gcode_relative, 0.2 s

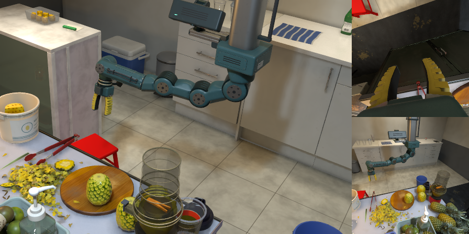R 587 156 869, 0 20 -98, -100 2 0, 57. Base. Camera -601 1536 1949, 42 -75 -51, -84 -53 8

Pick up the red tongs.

G91 G1 X0.0 Y0.0 Z0.0 A0.0 B0.0 C0.0 S55.9
M100 (base) 0.0 4.7 0.0
